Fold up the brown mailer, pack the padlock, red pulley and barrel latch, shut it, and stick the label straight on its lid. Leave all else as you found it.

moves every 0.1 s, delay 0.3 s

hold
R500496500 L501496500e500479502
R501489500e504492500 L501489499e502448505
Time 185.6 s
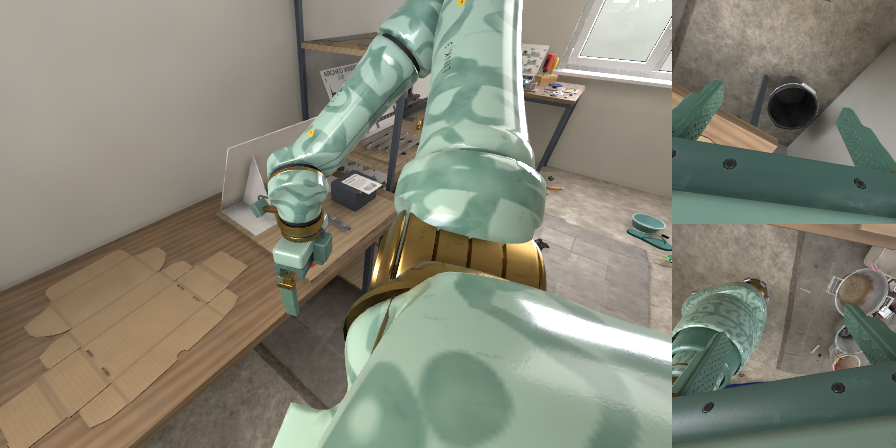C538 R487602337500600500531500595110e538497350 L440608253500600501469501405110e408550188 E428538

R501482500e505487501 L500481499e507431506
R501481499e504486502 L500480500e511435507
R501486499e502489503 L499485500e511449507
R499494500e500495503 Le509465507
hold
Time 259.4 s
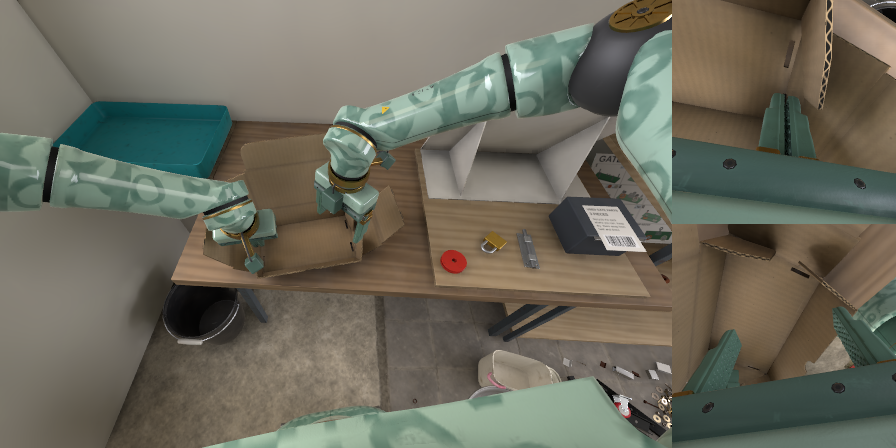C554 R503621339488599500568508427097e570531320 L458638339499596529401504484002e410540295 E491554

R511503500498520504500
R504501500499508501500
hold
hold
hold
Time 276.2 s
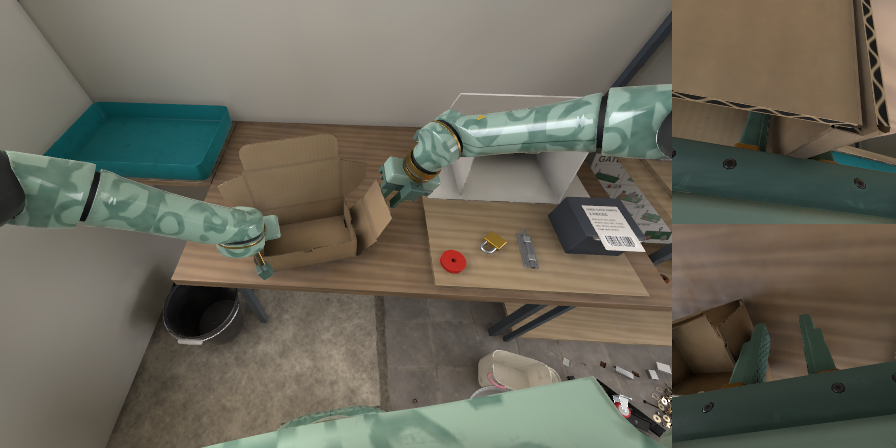C554 R527627360465593513594534511030e596542312 L455642350488581557402500480024e415547297 E491554

R476495497501493496518e476491509
R481498498500496497500e479492507
R487501499500499498506e486498504
R490505499
R488510498500500500488
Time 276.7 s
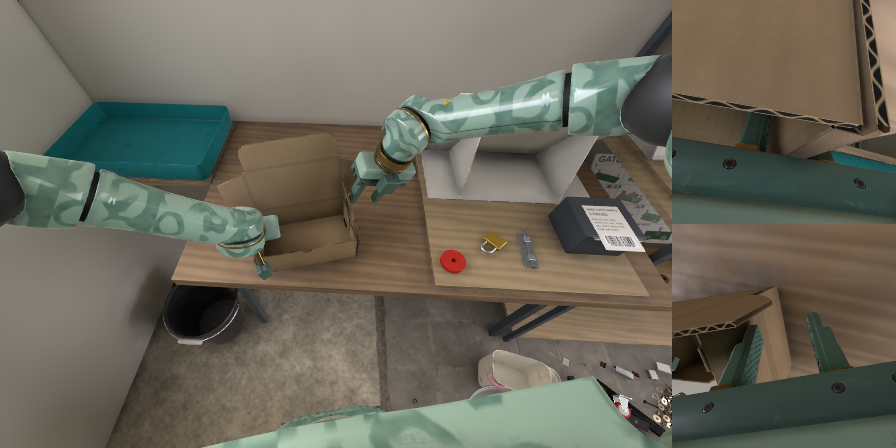C554 R514622358470595509593527524048e585537317 L455642350489581557402500480024e415547296 E491554

R485513497500500500500
R485515497501500499500
R485514496503501496503
R486513495505502492511
R488513496507502489500
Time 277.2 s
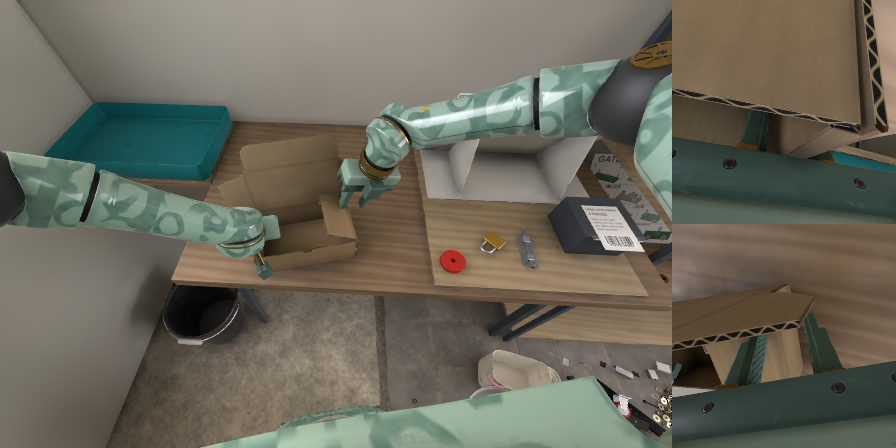C554 R508626357472595510594525524037e578539318 L455642351489581557402500480024e415547296 E491554

R491512499509503488494
R495513502512503490500e475503502
R499514504513502493487e486509500
R502516505513501497500e496512499
R502516505513500501493e501513499
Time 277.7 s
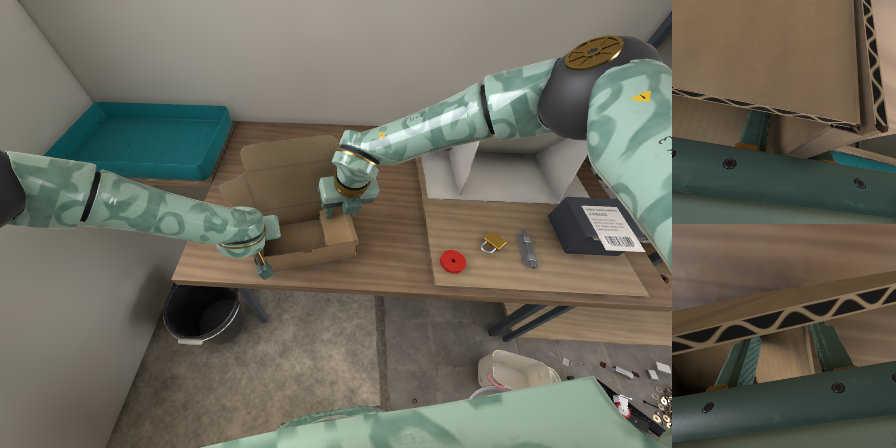C554 R502632356488597523597507522042e565538320 L455642351489581557402500480024e415547297 E491554

R502513504512500503500e504511499
R502510503511500503491e504510499
R504507503510500503500e505508499
R505507502507500502490e503508500
R507507502504500500490e503506500
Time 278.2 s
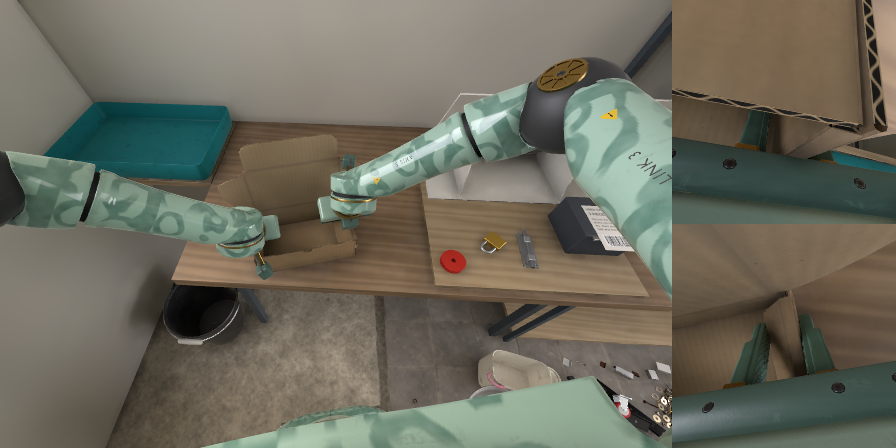C554 R503638358491589545598500521026e562543320 L455642351489581557402500480024e415547297 E491554

R508506502503500499490e502505500
R508506502502501498490e501504499
R507506502500501497490
R506507502500501496490
R506507502500501496491
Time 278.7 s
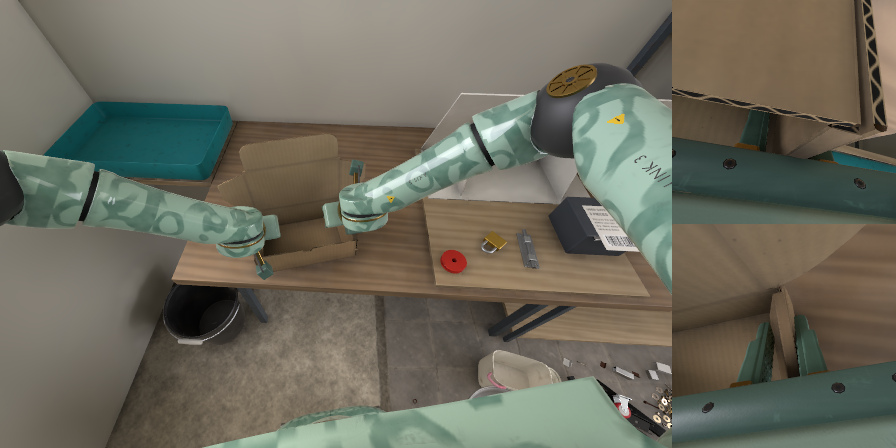C554 R504637359485582555598503522020e565544320 L455641351489581557402500480024e415547297 E491554

R505507501500501497491
R504507501500500497492
R502506501499500497495
R502506501499500498495
R502506501499500499495
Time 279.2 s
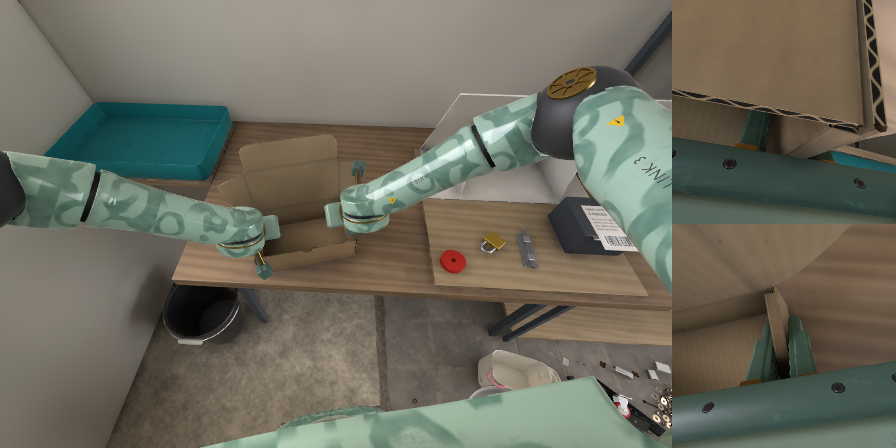C554 R505638359487582555598502520009e566545320 L455642351489581557402500480024e415547297 E491554

hold
R502507501499500500508
R501512500502500500500
R501517500504500501508
R501517500503500501500e495512499
R502515501e492506500
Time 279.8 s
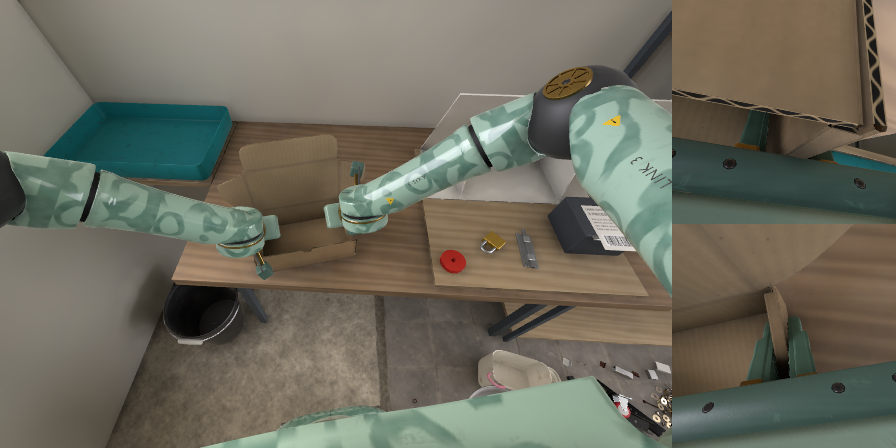C554 R506639359488582556598500521010e565544320 L455642351489581557402500480024e415547297 E491554

R502516501e493507499
R502516501e494511499
R502516501503500500500e497513498
R501516502504500500514e498515498
R501516502e499515498
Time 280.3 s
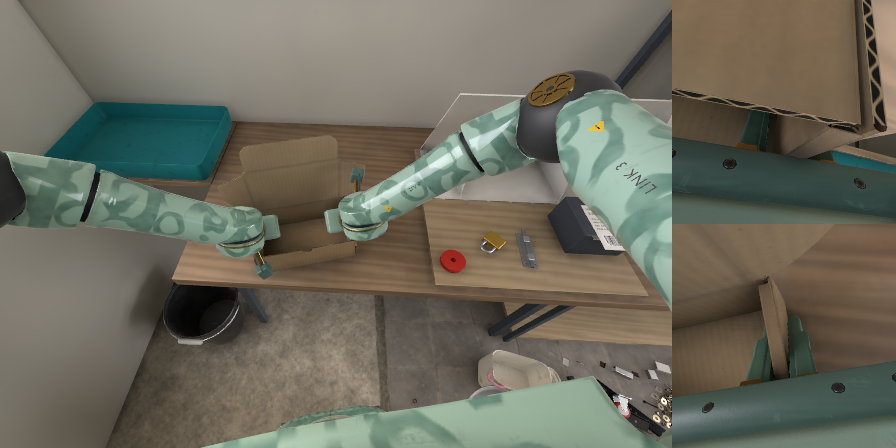C554 R506642359488582556598501521010e562546321 L455642351489581558402500480024e415547297 E491554

R500501502500500500500 L500501502500500500500
R500501502
hold
R501501500503500500497
R501502500502500500496
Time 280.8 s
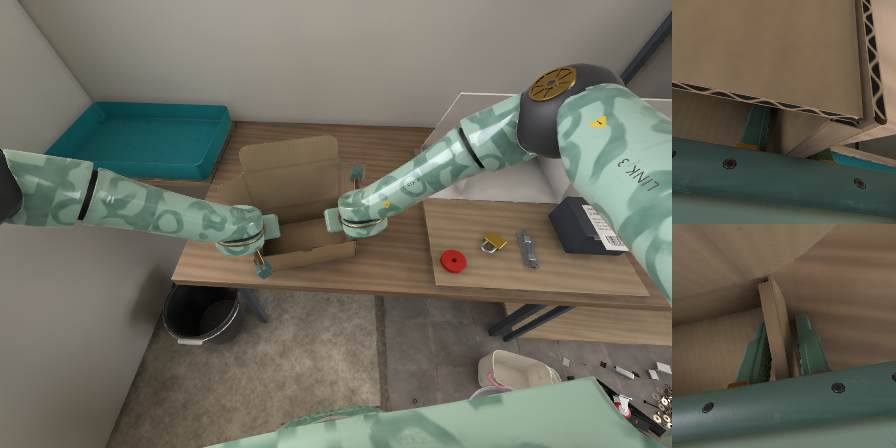C554 R506641358488584553598500521024e562544320 L455641350489582556402500480024e415546296 E491554

R501502500501500500497
hold
R501502500501500501497
hold
R501502499501500500514 L500501499500500500504
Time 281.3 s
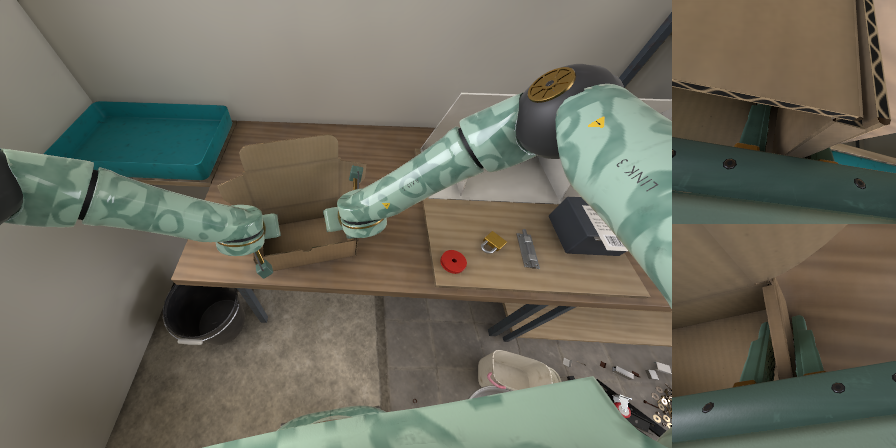C554 R506641359489583555598500521017e561544320 L455641351489581557402500480024e415546296 E491554

R501497500 L499497494500499500500
R501490500501500500511 L499490489499498500503
R501478501497500499500 L500479491495499499500
R501468500491500498500e507473501 L500469495490500498500
R502464499487500497500e513471499 L500464497486500497500
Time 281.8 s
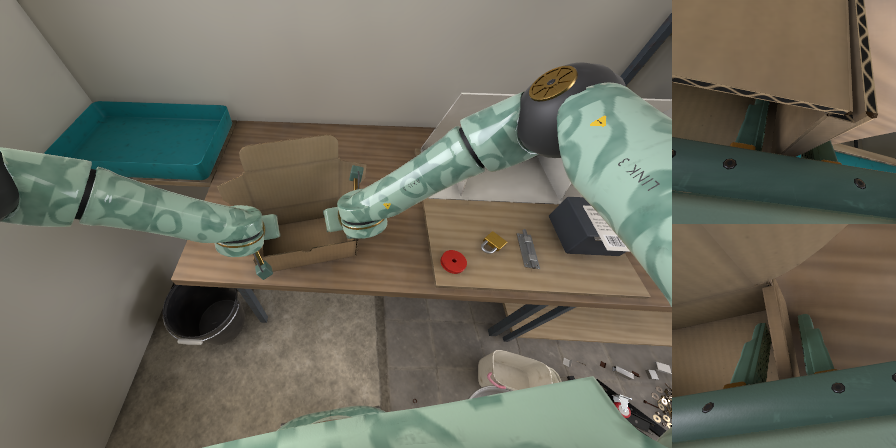C554 R506641358488582556598500521030e562544320 L455640349488582556402500479030e415546296 E491554

R503463497484500497504e514474498 L500463496484500497504
R507467496483500497500e513479498 L496466494483500497500
R513474496484501497504 L491472493484498496500
R534485494489510499500 L484478494488488494500
R554495489494520500505e544498492 L478482496492477492500
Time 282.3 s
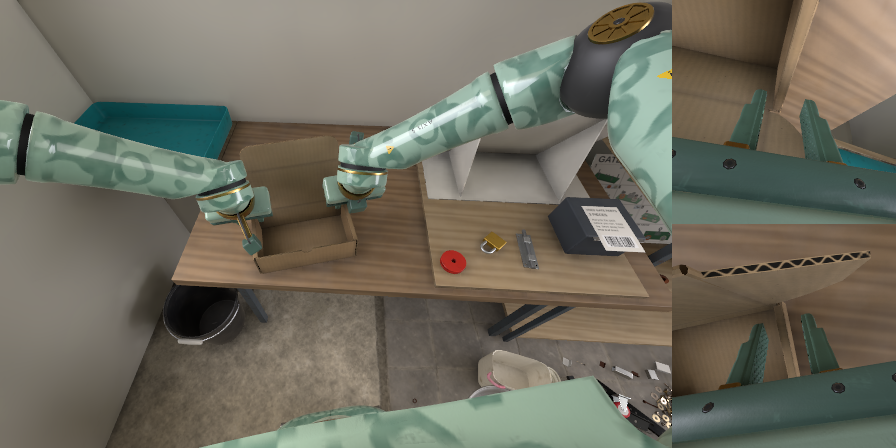C554 R507624358492592538598500521034e566532320 L455624346491592538402499479034e411532295 E491554

R567501486497525501500e556505487 L476484496494471492500
R568502486497526501504e558509482 L476484496495469493503
R568502486497527501500e557509477 L475484496495468493500
R567502485498527501504 L475484496495469493500
R567502485498526500500e550509469 L476484496495470493500
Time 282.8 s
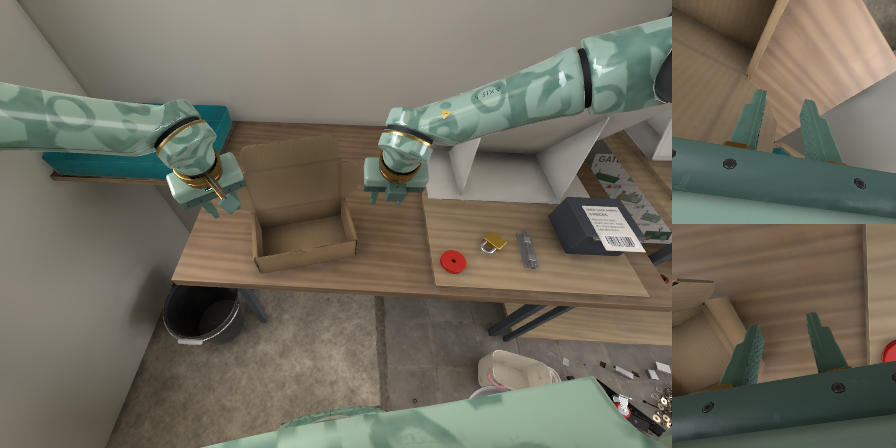C554 R531619353500597525600502493047e584527316 L444613344495598519415506447035e402525290 E491554

R568502485498526500504 L476484496495469493500
R568503486498526500500 L476484496495469493500
R566503487498526501503e538511461 L476484496495469493503
R558507487498523501500 L476484497495470493500
R549513489498519500500 L478484497495471493500
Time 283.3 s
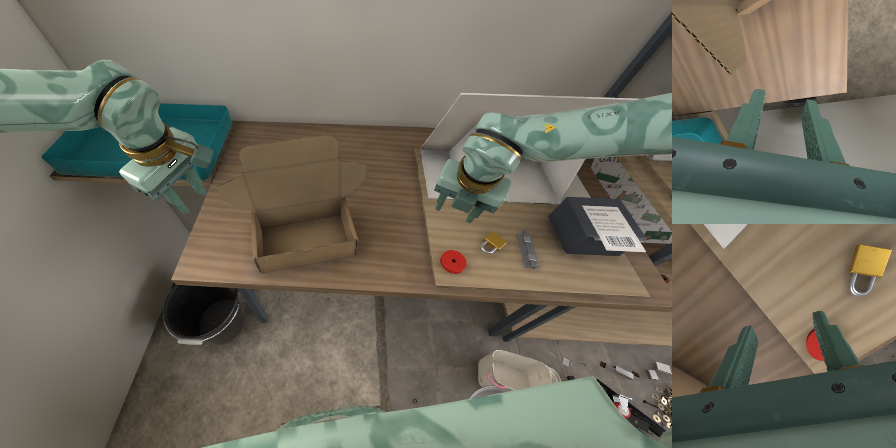C554 R567620346509598519585502447055e612532301 L431604342501600508459508409037e393523283 E491554

R530525494499512499500 L485490498497481496500
R513534497499505499500
R503526499500501500500
R500510500 L500500500500500500500
hold
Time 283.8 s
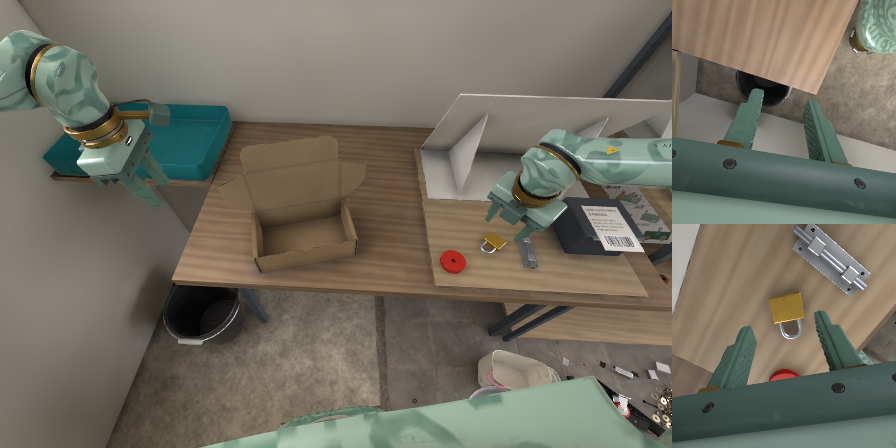C554 R591628341513598512563501422058e625537287 L421598341510599503504503400040e386522276 E491554

hold
hold
hold
hold
R501499499
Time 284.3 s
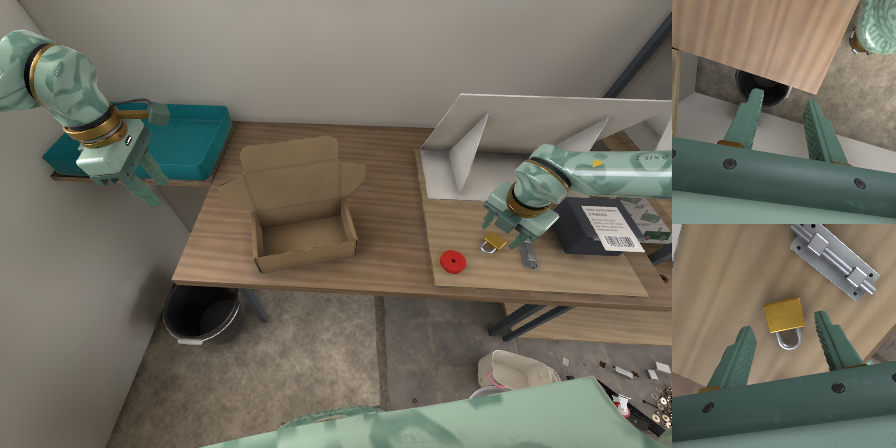C554 R592633341513598512562501422058e624540288 L421598341510599503504503400040e385522276 E491554

hold
hold
hold
R502508501499500499500
R504516503
R503519502499500500500
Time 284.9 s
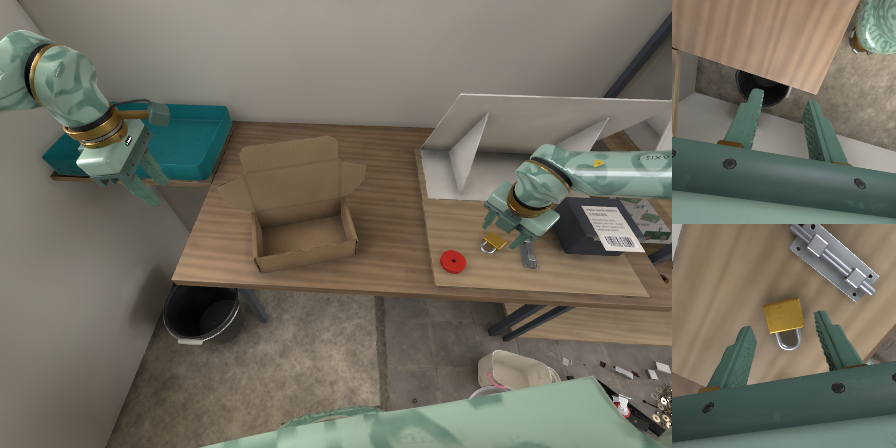C554 R592633341513598512562501422058e624540288 L421598341510599503504503400040e385522276 E491554

R501516500
R500509500
R500503500
hold
R500499499500500500469
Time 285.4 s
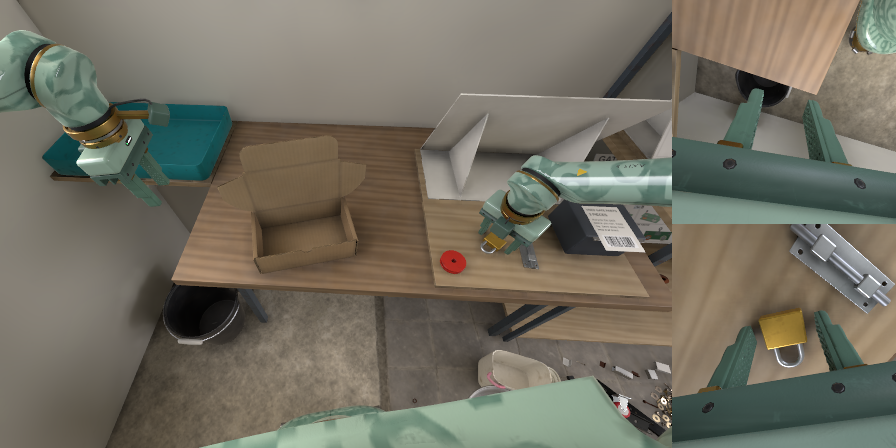C554 R593641342514599510562500422058e622543291 L421598341510599503504503400040e385522276 E491554

hold
hold
hold
hold
hold
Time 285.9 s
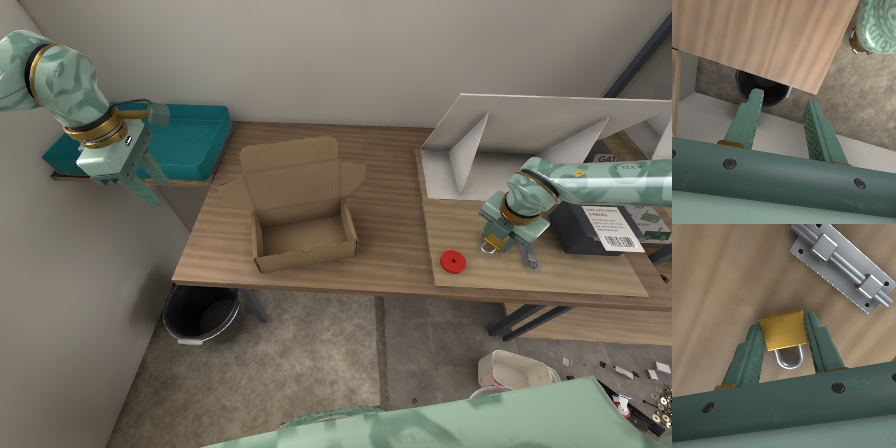C554 R593641342514598511562500422039e622543291 L421598341510599503504503400040e385522276 E491554

R500497500
R500485500
R500472500
R500465500
R500467500
R500479500
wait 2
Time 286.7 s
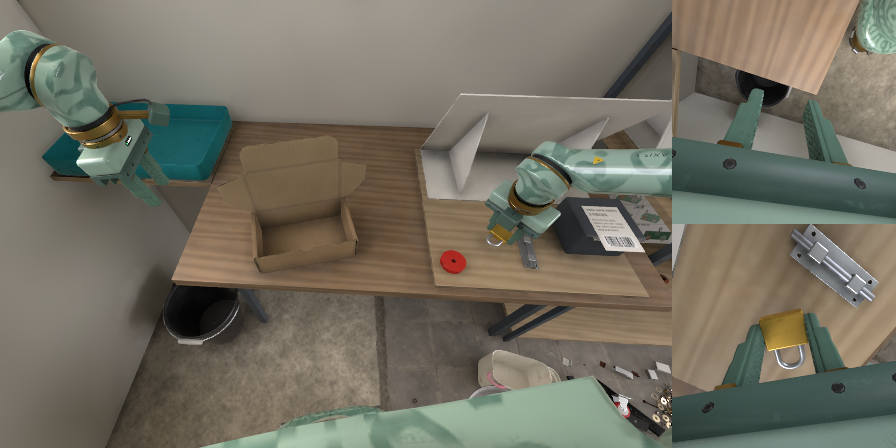C554 R593631342513598511562500422039e624539288 L421598341510599503504503400040e385522276 E491554

hold
R473490500500492500500
R447482501500484500500e483490523
R435480502500480500500e474488531
R436484501500479500500
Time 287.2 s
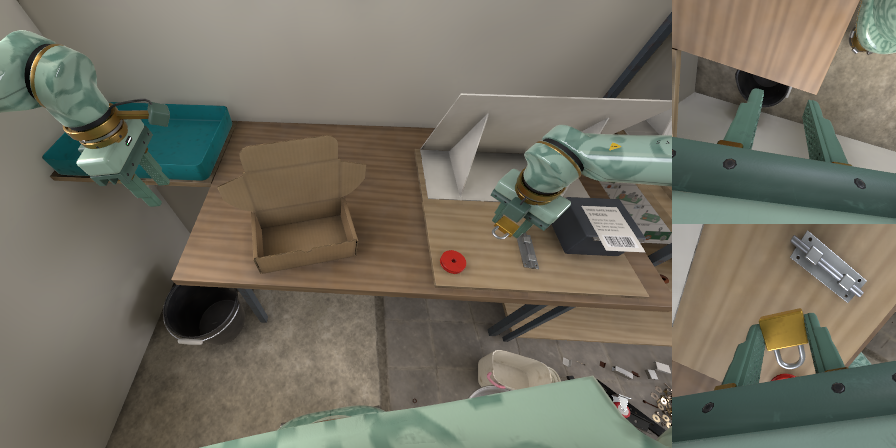C554 R592626342514599511563500422039e625538286 L421598341510599503504503400040e385522276 E491554

R436490501500479501500
R435496500500479501500 L501500499
R433499501500479500500
R433500501500478500500
R433500501500478501500
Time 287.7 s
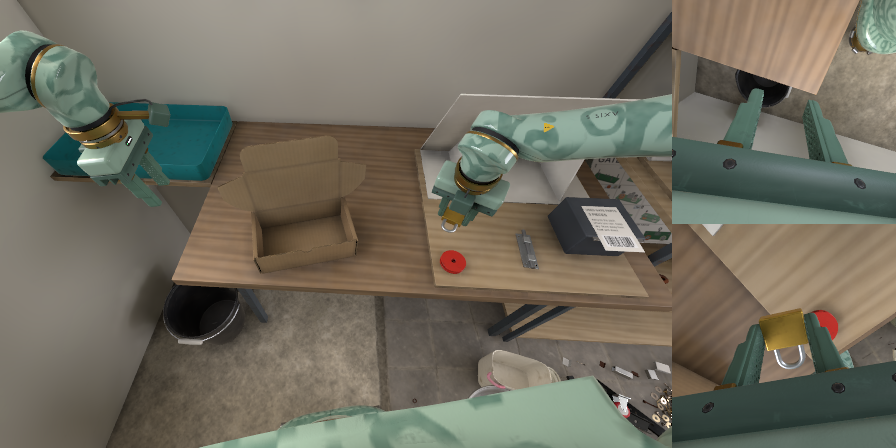C554 R558618343509598515587500451039e612533301 L421598341510599503504503400040e385523276 E491554

R434500501500479501500
R434501501500479501500
R435500501500479501500
R434500501500480501500
R436500501501482501500
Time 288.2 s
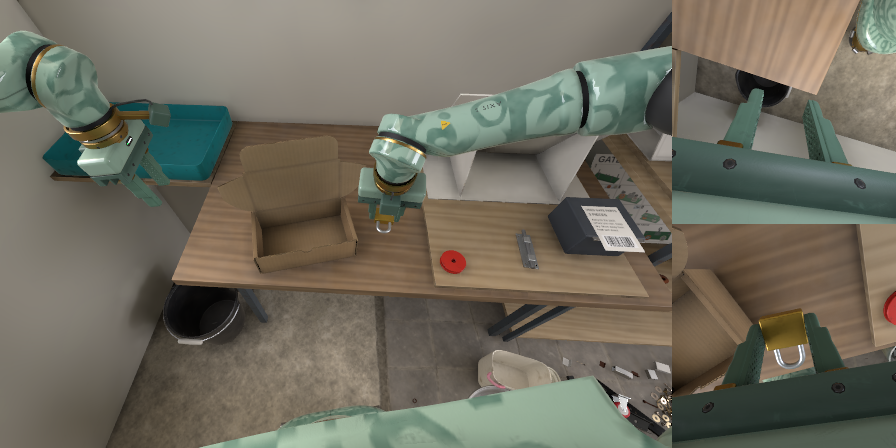C554 R522619343503599517599499488039e587534316 L421598341510599503504503400040e385522276 E491554

R440500501501487500500
R443500501501492500500
R446500501
R450502502
R464514501
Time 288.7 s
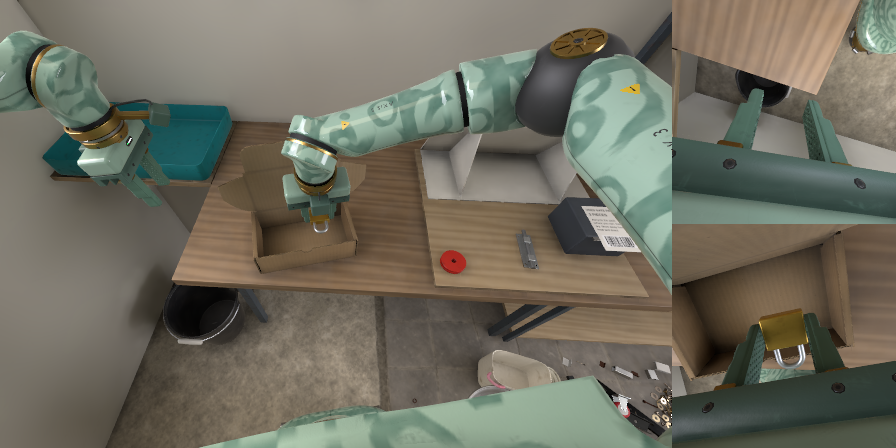C554 R488619343498599517598499519039e558537320 L421598341510599503504503400040e386522276 E491554

R479529501
R492540501
R499544501
R502538501
R502528501501500501510
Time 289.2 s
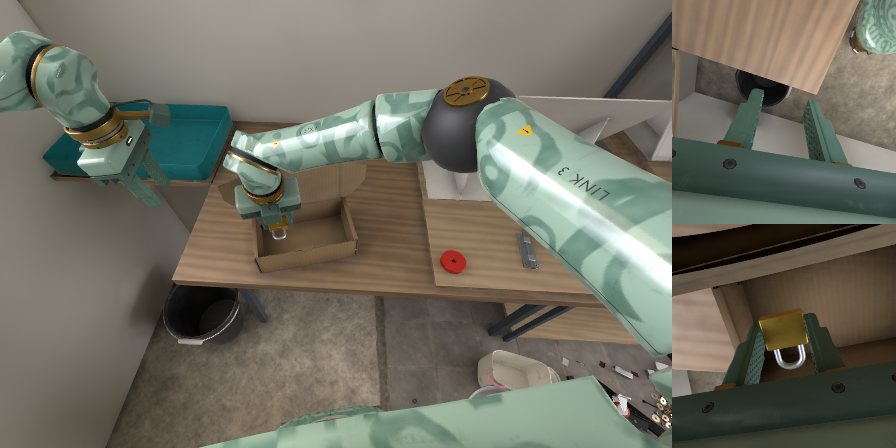C554 R468628343497599516598499521039e535545315 L421598341510599503504503400040e386522276 E491554

R502515501500500500508
R502505500500500500500
hold
hold
hold
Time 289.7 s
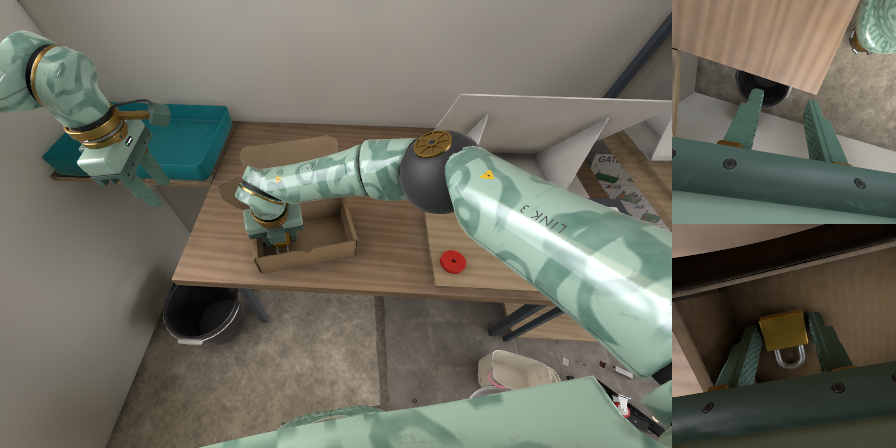C554 R468643344497599516598500521047e531557311 L421598341510599503504503400040e386522276 E491554

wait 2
R500483500
R500467500
R500461500
R501461500
R500461500
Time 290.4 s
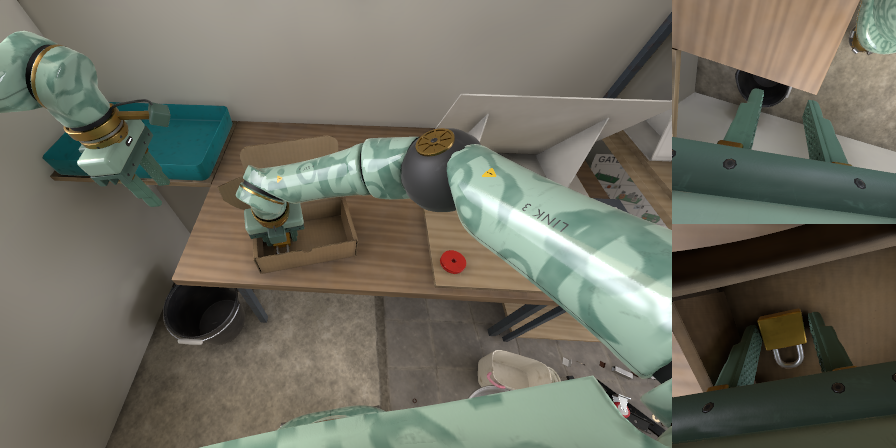C554 R469641344496599517598500521047e532555312 L421598341510599503504503400040e386523276 E491554

R505464499500501500503
R528479495499502500500e532483511
R553493491499503500504e555487513
R567500489499503500500e562490511
R568501488500503500504e562490505
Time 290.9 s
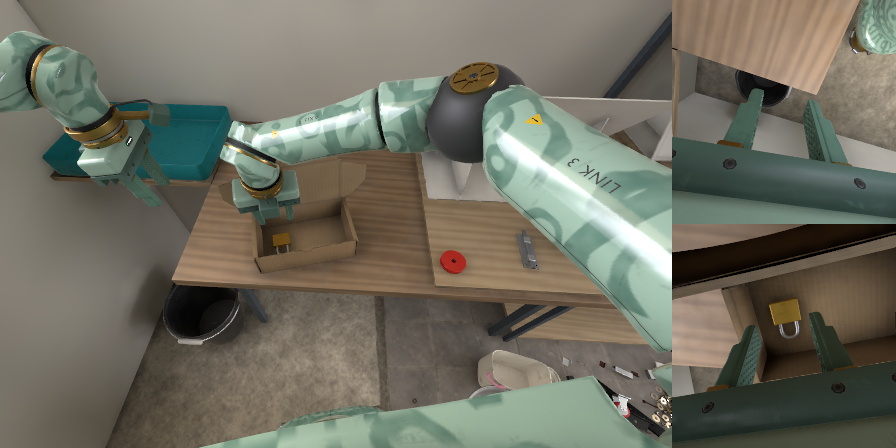C554 R469620344496598517598500521050e537541316 L421598341510599503504503400040e386523276 E491554

R568502486499504499500e563493499
R568501487499504499503e562493493
R569502487499504499500
R568502488499504500504
R568503488499504500500
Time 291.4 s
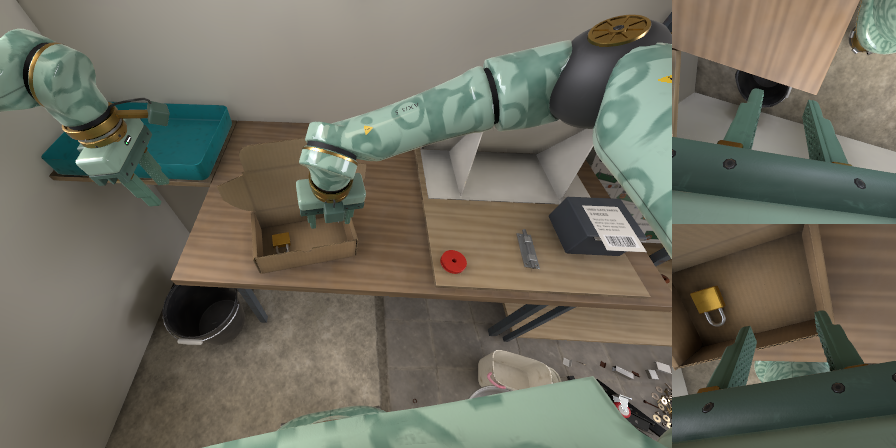C554 R501618338497598518599500515058e568534320 L421597340510599503504503400040e385522276 E491554

R568502488500504499504
R568502487500503499500
R567503487499503499500
R558508489499503499500e547512459
R548515491500503499500e536518464
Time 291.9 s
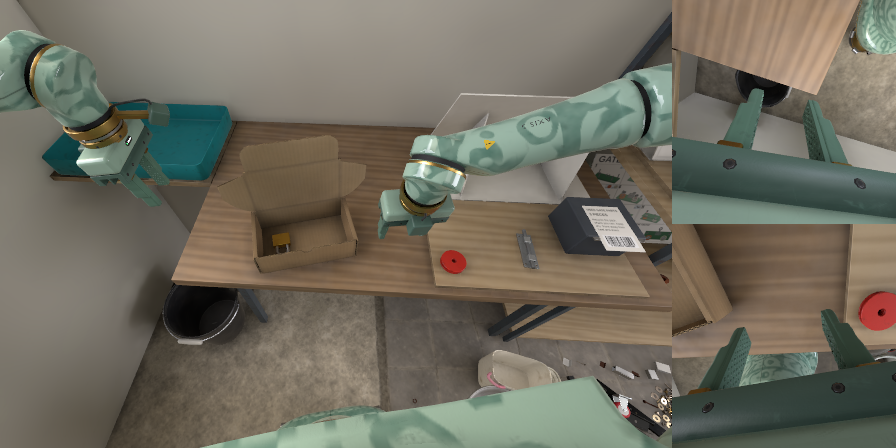C554 R537619333498598518600501509069e601532309 L421598340510599503504503400040e385522276 E491554

R530527494e518517481
R513535497500501500503
R503524499
R501509499
hold
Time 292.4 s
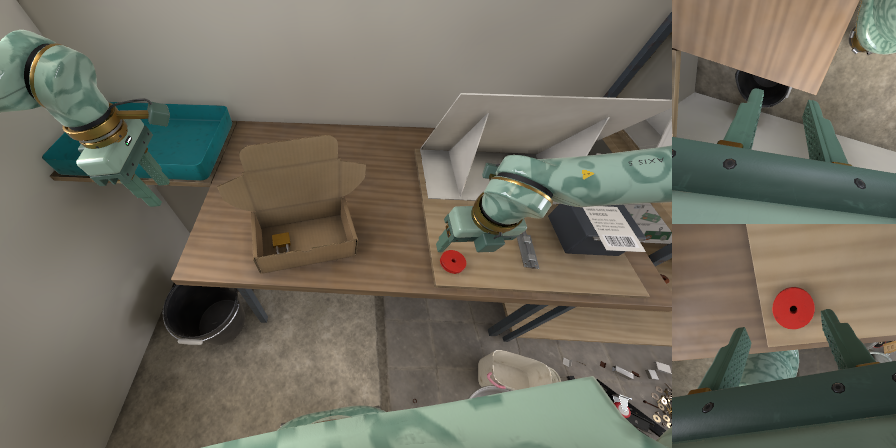C554 R564626328499598518600500504069e621537292 L421597340510599503504503400040e385522276 E491554

hold
hold
hold
R502508502
R504517503
R503521502
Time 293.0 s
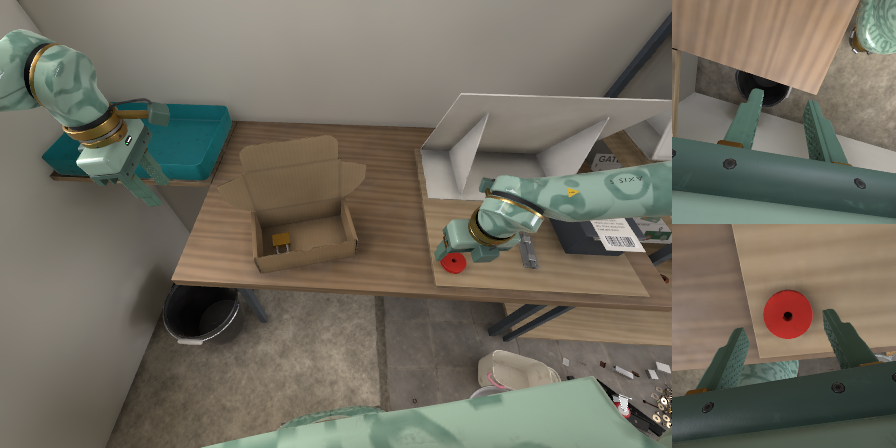C554 R565632328499598517600500504072e621540292 L421598340510599503504503400040e385522276 E491554

R501518500
R500510499
hold
hold
R500499500500500500470
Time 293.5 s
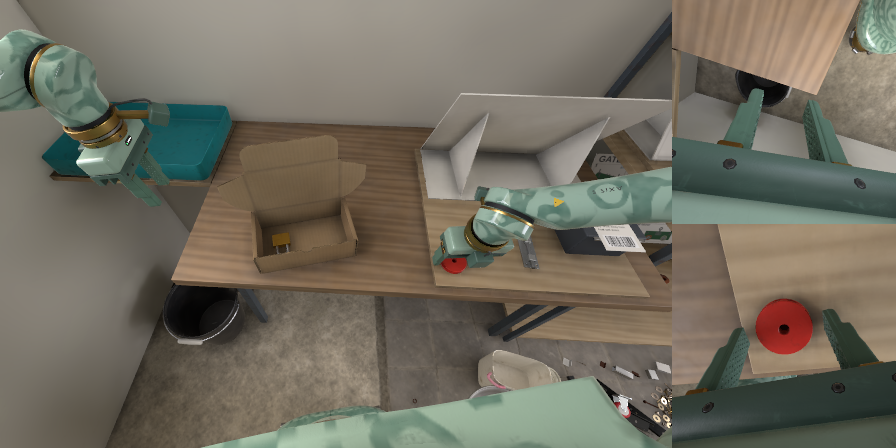C554 R566640329499598517600500504072e619544294 L421598340510599503504503400040e385522276 E491554

hold
hold
hold
hold
hold
